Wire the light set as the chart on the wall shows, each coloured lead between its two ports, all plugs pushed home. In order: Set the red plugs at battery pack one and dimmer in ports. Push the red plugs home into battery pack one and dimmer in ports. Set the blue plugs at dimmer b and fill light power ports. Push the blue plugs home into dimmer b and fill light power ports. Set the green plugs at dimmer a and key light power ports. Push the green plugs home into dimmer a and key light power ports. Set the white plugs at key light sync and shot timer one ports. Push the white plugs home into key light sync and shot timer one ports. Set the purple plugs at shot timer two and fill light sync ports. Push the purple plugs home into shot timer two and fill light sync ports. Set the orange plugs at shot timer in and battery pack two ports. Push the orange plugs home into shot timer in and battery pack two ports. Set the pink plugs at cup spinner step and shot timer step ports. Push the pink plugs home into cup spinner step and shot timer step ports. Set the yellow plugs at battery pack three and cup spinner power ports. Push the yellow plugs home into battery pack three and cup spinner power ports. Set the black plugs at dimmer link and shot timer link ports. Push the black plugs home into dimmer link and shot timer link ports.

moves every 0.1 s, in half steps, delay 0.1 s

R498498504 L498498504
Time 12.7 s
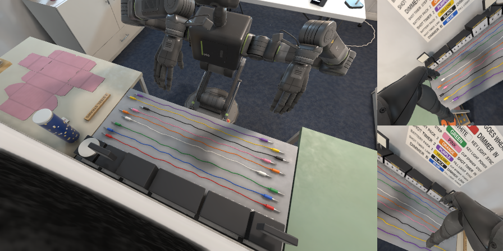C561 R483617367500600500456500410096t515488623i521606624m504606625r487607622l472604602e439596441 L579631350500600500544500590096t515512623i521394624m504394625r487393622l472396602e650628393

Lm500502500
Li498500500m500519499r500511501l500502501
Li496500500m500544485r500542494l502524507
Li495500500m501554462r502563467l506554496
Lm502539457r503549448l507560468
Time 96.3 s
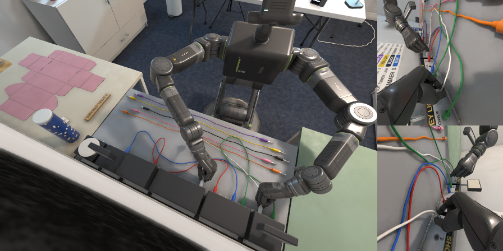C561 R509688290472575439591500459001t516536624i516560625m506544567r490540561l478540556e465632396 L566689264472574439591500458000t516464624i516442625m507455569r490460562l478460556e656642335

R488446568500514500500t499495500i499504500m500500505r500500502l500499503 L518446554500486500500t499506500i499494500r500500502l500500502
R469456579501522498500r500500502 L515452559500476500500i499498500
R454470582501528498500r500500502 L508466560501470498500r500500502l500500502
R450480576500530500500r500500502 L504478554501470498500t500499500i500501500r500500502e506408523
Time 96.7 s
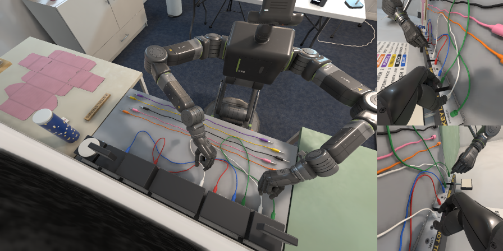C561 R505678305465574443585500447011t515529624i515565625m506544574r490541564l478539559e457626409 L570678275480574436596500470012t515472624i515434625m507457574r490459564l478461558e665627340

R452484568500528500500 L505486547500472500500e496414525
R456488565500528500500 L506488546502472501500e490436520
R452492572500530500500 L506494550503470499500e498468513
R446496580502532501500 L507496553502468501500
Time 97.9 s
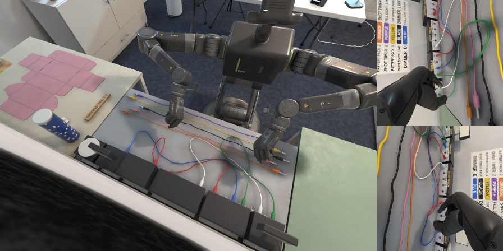C561 R468676356436574479530500405011t515529624i515566625m506544574r490541565l478539560e445636455 L574675308527574438592500540011t515472624i515434625m507457574r490459566l478461559e657613342

R443498581500534500500 L510500552501466498500
R443498581502534501500 L508500551501466498500
R443500581502534501500 L508500551500466500500
R443500581502534501500 L508500551500466500500e436482499
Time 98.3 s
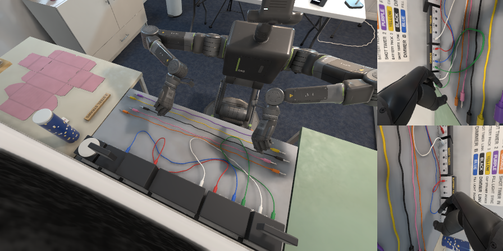C561 R454676374433575496505500400011t515529624i515566625m506544574r490541565l478539560e447643471 L576676319541574447579500562011t515472624i515434625m507457574r490459566l478461559e645609341

R443502581500532500500 L510504552500466500500e433476504
R443506581500532500500 L508506551500468500500e432482506
R444512579502532501500 L510512547501468498500e436492503
R448516572502530501500 L509518545500470500500e436492506
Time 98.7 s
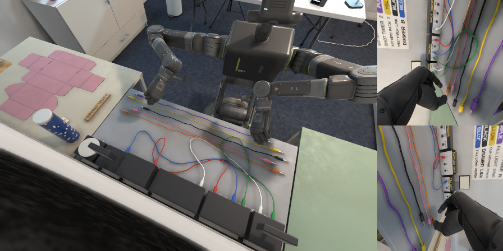C561 R441678392435575512481500402011t515529624i515566625m506544574r490541565l478539560e453651485 L578677330553574459561500579011t515472624i515434625m507457574r490459566l478461559e631605342

R454518564502528501500 L507520539500474500500e437486513
R463518555502522501500 L506518532500478500500e447482516
R472514542499516502500 L506514523500482500500e461488511
R482508527499512502500e513514518 L505508516500488500500
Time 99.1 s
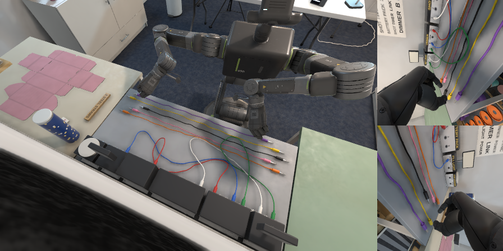C561 R431682406438575525463500407011t515529624i515566625m506544574r490541565l478539560e459655494 L579681338559574469546500589011t515472624i515434625m507457574r490459566l478461559e620602344

R493502514 L504504509
hold
hold
hold
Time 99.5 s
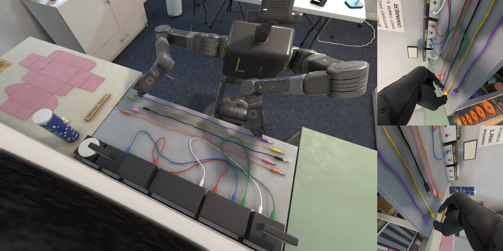C561 R429683408439574527460500409011t515529624i515566625m506544574r490541565l478539560e459657495 L580682340561574471542500591011t515472624i515434625m507457574r490459566l478461559e619603344

hold
hold
hold
R503496499 L503500499
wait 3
R495516504 L510516498
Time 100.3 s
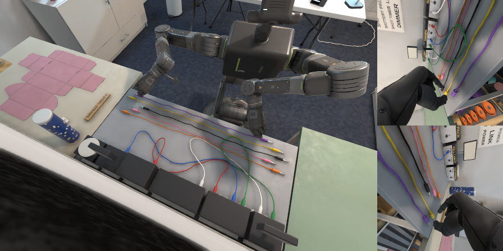C561 R429683408439574527460500408011t515529624i515566625m506544574r490541565l478539560e459656494 L580683340561574471542500591011t515472624i515434625m507457574r490459566l478461559e619603344

R488534510500502500500 L519536494500498500500
R481544515 L527546491
R477544515 L528544489
R478536513 L525536490
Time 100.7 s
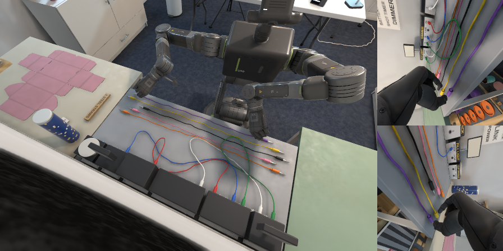C561 R426691410439574528459500409011t515529624i515566625m506544574r490541565l478539560e462657498 L584690338561574472542500591011t515472624i515434625m507457574r490459566l478461559e620608341

R484522510e511510510 L519524494
R493510505 L513510497
hold
R502498501
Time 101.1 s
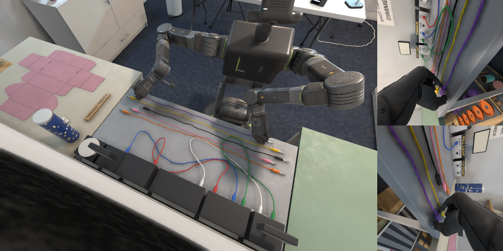C561 R423695412439574528459500409011t514529624i515565625m506544574r490541565l478539560e463658499 L587695337561574472542500591011t515472624i515434625m507457574r490459566l478461559e621610340

Rt501500500
Rt501502500i501498500 Lt500498500i500502500
Rt501504500i501496500 Lt500496500i500504500
Lt500496500i500505500
Rt500504500i500495500 Lt500496500i501505500
Rt500503500i500494500 Lt500496500i501505500
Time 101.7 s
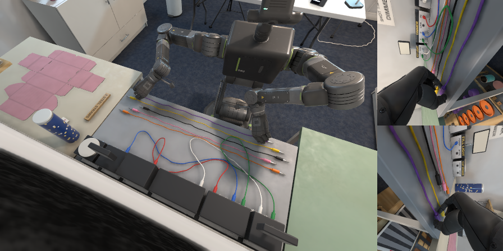C561 R423695412439574527459500409007t515532624i515564626m506544574r490541565l478539560e463658499 L587695337561574472542500591005t515468624i515439625m507457574r490459566l478461559e621610340

Rt500504500i501494500 Lt500496500i501505500
Ri501493499 Lt500498499i500503499
Rt500499500 Lt501494498i501507497m500500499r500500498l501500499
Rt500505498i501492497m500500499 Lt501489496i502511495m500500497r500500497l501500497
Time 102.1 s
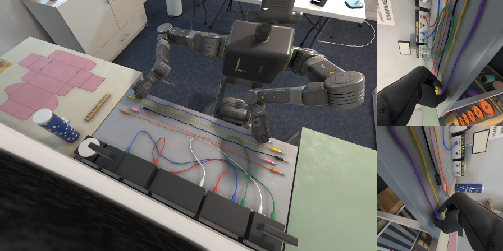C561 R423695412439574527459500409002t515534624i515560626m506544574r490541565l478539560e463658499 L587695337561574472542500591003t515467624i516441626m507457574r490459566l478461559e621610340

Rt501511497i502487496m500500497r500500497l501501498 Lt501490497i502509497r500500497
R504498502t502515495i503485495 L499496502t500495498i500504499m500500497r500500497l501500497
R516486495m500500497r500500497l501500497 L486486506m500500497r500500497
R528470485500496500500t502515495m500500497r500500497l500500498 L470472510500502500500m500500497r500500497l500500498
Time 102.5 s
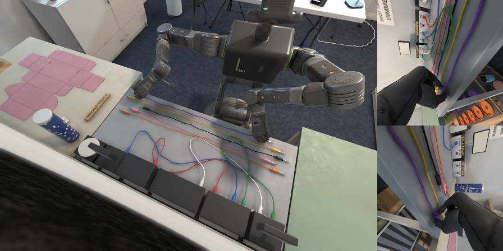C561 R423695412439574528459500409001t515535624i516558626m506544571r490541563l479540558e462658499 L586695337561574472542500591002t515466624i516441625m507457570r490460562l479461556e620610340

R523450469500486500500t501512496i501487495m500500497l500500498 L456454502500514500500m500500497l500499498e486468520
R513436457500476500500t501507498i500492497m500500497r500500497l500500498 L446440491500524500500
R502430452500468500500t501506498i501493498m500500497l500501498 L442434482500532500500m500499498r500499498l500499499
R498432452500466500500i501493498m500500497r499501498l500501498 L439434478502536501500
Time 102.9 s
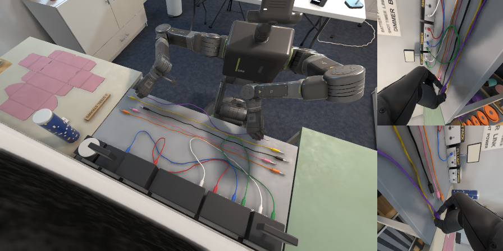C561 R427684404436574520471500404001t515534624i516558626m506544568r491541560l479540555e459656495 L575684336557574465552500585002t515466624i516441625m507456567r490460559l479460553e620603344

R496440451500464500500t501509498i501492498m500500497l500501498 L440442476501536503500t501494499i501506498m500500498
R496450451500464500500t501510497i501490497m500501498r500501498l500501498e486496479 L440450476499536502500t501493498i501508497m500500498r499499499l500499499
R494462450498464499500t502512496i502489496m500501498r500501498e487496482 L440462476500536500500t501491498i502509497m500500498r499499499
R494472450498464499500t501513496i502487496l500501499e487494478 L440470476500536500500t501489497i502509497m500499498r500499498l500499499
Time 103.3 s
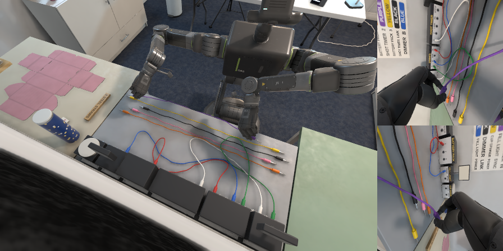C561 R425673392433575502497501400002t515535624i516558626m506545564r490542557l478541552e456654490 L561673330546574451573500568003t515466624i516442625m507456565r490458558l478459552e624599346

R496484451500466500500t501514495i502486495r500501499 L443482475499536502500t501488496i502510496r500499498l500500499
R496490451499464502500t501515495i502485495m500500499l500500499 L443490475499536502500t501487496i501512496l500500499
R495496453499464502500 L441496475499536502500e497514492
R495496453500464500500t502514495 L440498476499536502500i502512496e496510494
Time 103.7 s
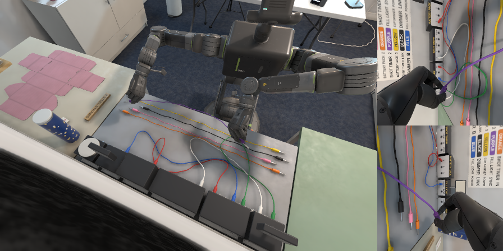C561 R424670380435574484524500403001t515535624i516558626m507545563r490543556l478542551e453651485 L548670324532574441589499546002t515465624i516442625m507455563r490457556l478458551e624601344

R496496451500464500500 L442500477502536501500
R494496450498464499500 L443500475502536501500
R493498452500464500500 L442498473499536502500
R493498452499464502500t501512496i502488495 L441500475499536502500
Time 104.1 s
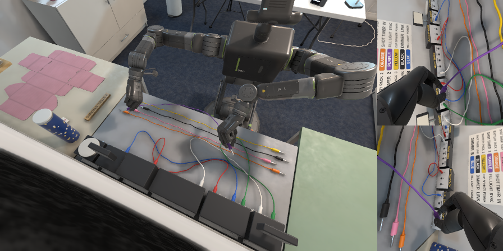C561 R423670369442575468548500413001t515535624i516558626m507545563r490543556l478542551e450647478 L534670318515574435598499521002t515465624i516442625m507455563r490457556l478458551e623605342

R494502450499464502500t501508498i501492497 L443504475501536503500
R494506450498466499500t501506498i501494498 L443508475502536501500
R494514450498466499500i501493498m500500501r500500501l501500501 L441516475500536500500e471522494
R493522452499464502500 L441524475499536502500
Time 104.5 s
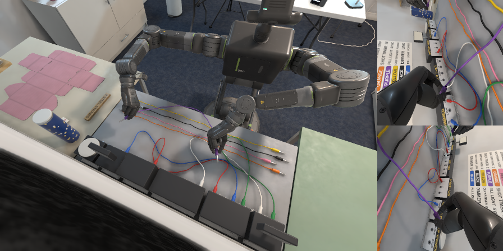C561 R421672357452575454569500428002t516534624i516559626m507545563r490543556l478542551e446642467 L520671312497575433600499495002t515465624i516442625m507455563r490457556l478458551e619610340

R493530452499464502500m500499502 L443534475499534502500
R495536453499468502500 L447538476500532500500e460548491
R498536461500472500500 L455538479500530500500e466560487
R498532468500476500500 L462532483499524502500
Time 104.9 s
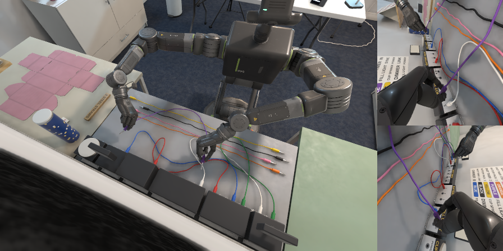C561 R420679346465575443585500447002t516534624i516559626m507544565r490543557l478542552e445639453 L507679306481575436596499470002t515465624i516442625m507455563r490457556l478458551e612619338

R498524477499482502500 L475526487499518502500
R499514484499488502500 L481516493499514502500t501490497i501511496
R501504494500494500500 Lt501494498i500506498
R503500499 L500500500t501496499i501505499r500500501
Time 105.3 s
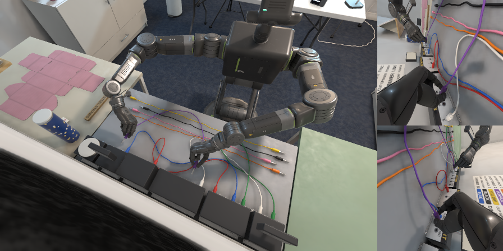C561 R419685341472574440591500458002t516534624i516559626m507544565r490543557l478542552e444640446 L500685304473575439591500459002t515465624i516442625m507455563r490457556l478458551e609628337

Lm500501501l501500501
L504498502
Lt500494498i500506498m500500502r500500501
hold
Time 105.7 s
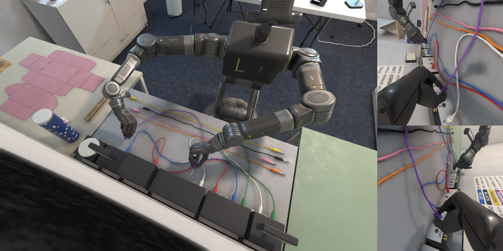C561 R419685341472575440591500458002t516534624i516559626m507544565r490543557l478542552e444640446 L500685304472574439591500459003t516466624i516441626m507456564r490457557l479458552e609628337

R500498500500498500500 L504498500
R493504496500496500500 L506504492503502499500
R485510495503496499500 L509512482505504498500
R481512493503496499500 L508514479506504496500
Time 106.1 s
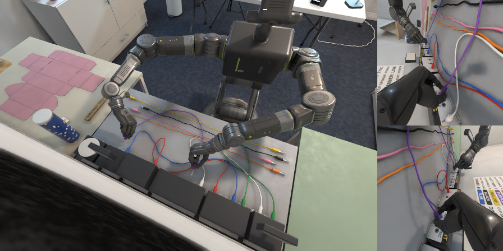C561 R418685341473575439591500459002t516534624i516559626m507544565r490543557l478542552e445640444 L501685303472575440591500458003t516466624i516442625m507455565r490457558l479458552e609629336

R485510495 L506510483505504498500
R489506499500498500500 L505506489503502499500
R494502499500498500500 L505502494
R497498496e500512478 L503498495
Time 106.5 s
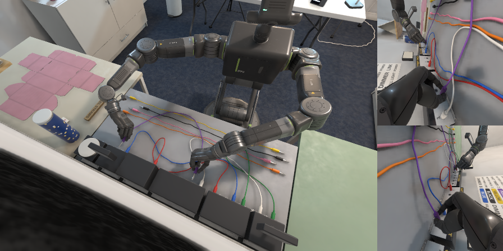C561 R414688339475576439592500462002t516534624i516559626m507544565r490543557l478542552e445641438 L502688299472578443590500456003t516466624i516442625m507455565r490457558l479458552e610636335

R499498493e501512480 L499500493
R498498490e501510476 L497498492
R496494489e502508474 L496496491
R498496490e502508474 L496496489
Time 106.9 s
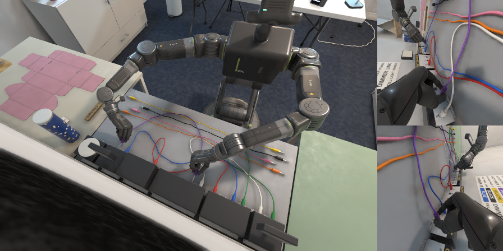C561 R413689337476576439593499462002t516534624i516559626m507544565r490543557l478542552e446643435 L501689297472578443590500456003t516466624i516442625m507455565r490457558l479458552e608638336

R498496490e504508475 L498498490
R498496490e504510475 L498498490500500500500
R497496492 L497496492
R500498496 L500498496
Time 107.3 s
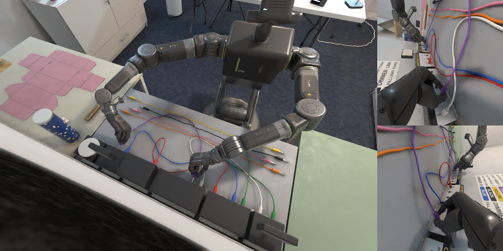C561 R412689335475576440592499462002t516534624i516559626m507544565r490543557l478542552e446645431 L500689294472578444590500456003t515466624i516442625m507455565r490457558l479458552e606640336

hold
hold
Rt499507498r500500501l500499501
hold
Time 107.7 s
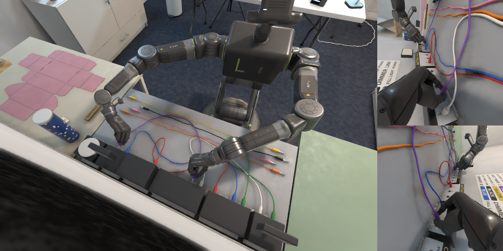C561 R412689334475576439592500462002t516534624i516559626m507544565r490543557l478541552e446645431 L500689294473578444590500456003t515466624i516442625m507455565r490457558l479458552e606640336

hold
L502496501
L504494502
hold
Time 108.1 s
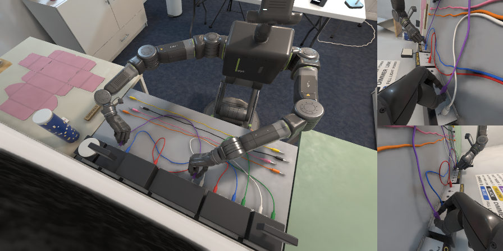C561 R412689334475576440592500462002t515535624i516559626m507544565r490543558l478541553e446645431 L500689293473578443590500456003t515466624i516442625m507455565r490457558l479458552e606640336

hold
R502496501 L502498501
R501496498t501511497i502489496 L501498498t501490498i502510497
R500496496t501512497i502488496m500501499r499500499l500501499 L500498496t501489497i502511496m500500499r500500499
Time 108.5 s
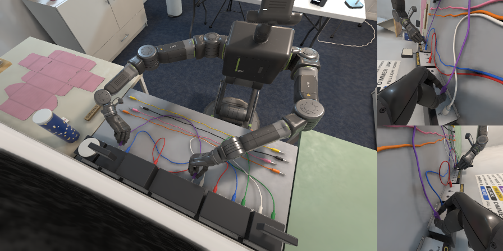C561 R412689334475576439592500462002t515535624i516559626m507544565r490543558l478541553e447645430 L500689293473578443590500456003t515466624i516442625m507455565r490457558l479458552e606640336

R499496493r499500498 L499496493m500500498l500500499
R500496491t501513496i502487496m500501498l500501499 L497496492
R499498488t501515494i503484494 L496498489r500499499
R497498487500500500500t501518493i503481493r500501499 L496498489t500486495i502513495
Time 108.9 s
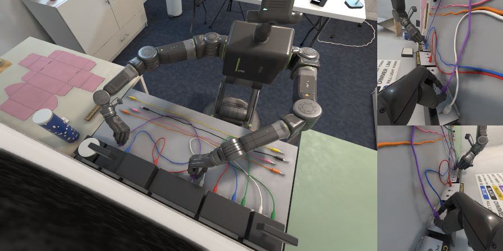C561 R411688333475576439592500462001t516535624i516558626m507545563r489543556l478542552e447645427 L499688292472578444590500456002t517466624i516442625m507455563r490458557l478458551e604641337

Rt501520492i503479491l501500499 L499498493t500484494i503516494
Rt501522491i504477490 Lt500482493i503518493
R501496498t502524490i505475489 Lt500479492i503520491
Lt500477491i503523490
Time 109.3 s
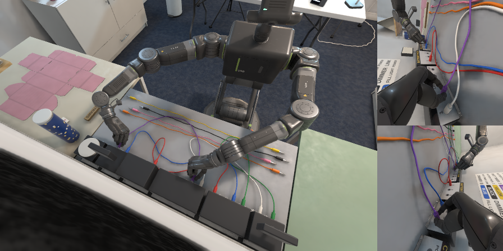C561 R411689332476576440593499462001t516536624i516558626m507545563r490543556l478542551e448645425 L499688291473578444590500456001t517465624i517442625m507455563r490457556l478458551e603642337

Rt501518493i504481492 Lt501482493i503518492
Rt500506498i501493498 L503498499t500494498i501506498
R502498501t500499500i499500500 L502498501500500500500t500501500i500499500
R504498502t499499500i498501500 L504496502t500501500i499499500
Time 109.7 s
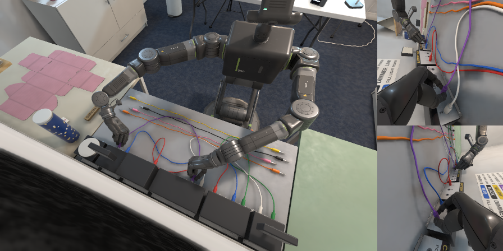C561 R411689331476576440593499462002t517535624i517559626m507545563r490543556l478542551e448645425 L499688291473578444590500456002t517466624i517442625m507455563r490457556l478458551e603642337

R504498502t499498500i499502500 L503496504t500502500i500498500
R504496505t500498500 L504496505t500502500i500498500
R506496510t500497500i499503499 L507498508497500501500
R510498516499502502500 L511498514496498503500i500498500m500500501r500501501l500500501
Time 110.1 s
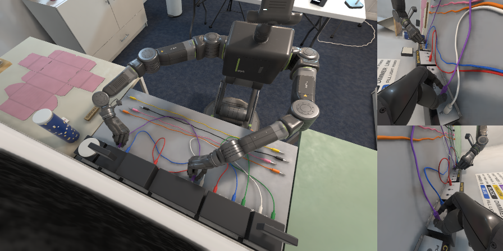C561 R411689332476576440593499462006t516532624i516561626m507545563r490543556l478542551e447645427 L499688291473578444590500456006t517468624i517439625m507455563r490457556l478458551e604641337

R512500520497504501500t500499500i500503500m500500502r500499502l500499501 L512500524495496504500t499501500i499499500m500501504r500502502e519478494
R512500524497506501500t499500500m500498507r500498506l501498505 L514502525494496504500i499499500m500501505r500502504l500500503e518470496
R513500522497506501500t499499500m500499504r500499504l500499504 L515504523495498502500t499501500i499499500m500502505l501502505e514474498
R511500514m500499506r500497504l501498504 L510502516i499499500m500502504l500501503
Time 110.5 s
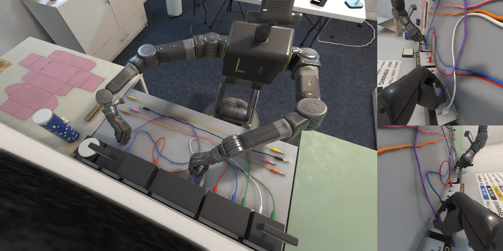C561 R412689336473575439591500459008t516531624i515564626m507544567r490542560l479540554e445645437 L501689295472575440591500458007t516469624i516438625m507456568r490459559l478459553e609635336

R506498505499500502500m500501504r500498504l500499504 Lm499501504r500500502
Rl501499504 Lt499501500l501501503
R502496501m499500502 Lr500500502
Ri500499500m499500502r500500502 Lm500499502r500500502l501501503
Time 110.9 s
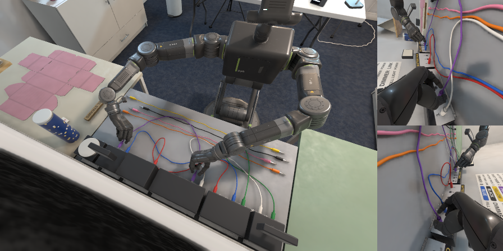C561 R413690337472574439591500458009t515530624i515564626m507544571r490540564l479539559e445645438 L502690296472575440591500458008t515470624i515437625m506458572r490459562l479460557e609635336

Rr500501502 Lr500500502
R503496504m500500502 Lr500500502l500500501
R503496504 L503498504m500499501r500500502
hold
R504496502 Lr500501501
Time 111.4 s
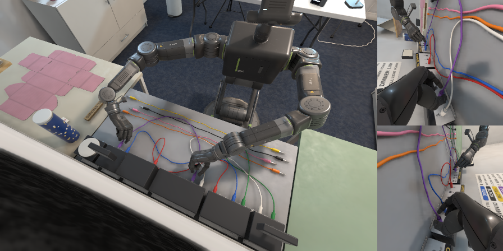C561 R413690337472574439591500458008t515530624i516563626m506544574r490540566l479539559e445645438 L502690297472575440591500458009t515470624i515437625m506457574r490459565l479461560e609634336

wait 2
Rt499504501i500494500 Lt500496500i500505500
R503496499 L502496501
R501496498t500504500i501493499 L503496499t500496500i501505500
R501496498t500506500i501493500 L501498498t500497500i501505500
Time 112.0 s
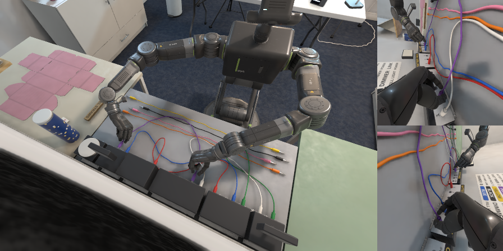C561 R413689337472574439591500458003t515533625i516558626m506544574r490540566l479539559e445645438 L502689297472575440591500458003t515467624i516441626m506456574r490460566l479461560e609635336

Rt501506500 Lt500497500i501505500
R501496498t500505500i500500499 L500498500t500497500i500505500
R498496495t500503499i501494498 L500496496t500496501i500501500
R498498490t501510497i502487496m500500498r500500498l500501499 L500498491t500499500i500503499
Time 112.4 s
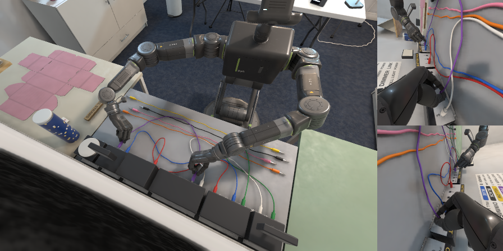C561 R413689337472574439591500458000t515537625i516556626m506544574r490540566l479539559e445645437 L501689296472575440591500458000t515464624i516445626m506456574r490460566l479461560e608636336

R497498485t501515495i503481494m500500497r500500497l500500497 L497498485t500494498i501509497m500500499r500499499l500500499
R494498481t501516494i503480493m500500497r500500497l501500497 L494498481t500489495i503514494m500500497r500500497l500500497
R489498477m500500497r500500497l501501497 L494500477t500486494i503514494l501500497
R489498472m500500497r500500497 L493500474i502515494m500500497r500500497
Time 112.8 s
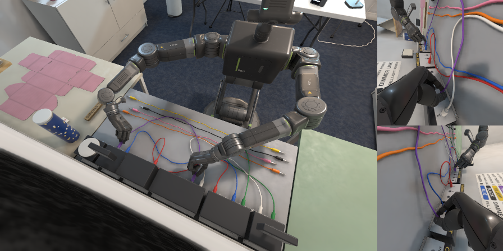C561 R412689336473575439591500459000t518538625i518554626m506544571r490540563l479539556e446646433 L500689295472575440591500458000t517464624i518447625m506456572r491460564l479461558e606639336

R488500471m500500497r500500497l500500498 L493500474t499485495m500500497r500500497l501499498
R489500474m500500497r500500497l500500498 L493498474497498501500m500500497l500500498
R488500476 L496498473m500500497r499500497l500500498
R487500473m500500497r500501497l500501498 L494500468m500500497l500500498
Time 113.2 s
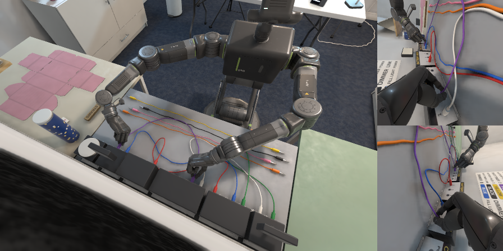C561 R411689333473575440591500459000t519538625i519553626m506544567r490540560l479540554e447646428 L499689293472575440591500458000t518465624i517448625m506456568r491460561l479461555e604641337

R487502473 Lt498486496i502511496m500500497r500499497l500499498
R487502473m500500497l500501498 Lt497491497i501505498
R490502479 L499500475r500498500
R493502487m500501498r500501499l500501499 L503502481m500500501l500500501
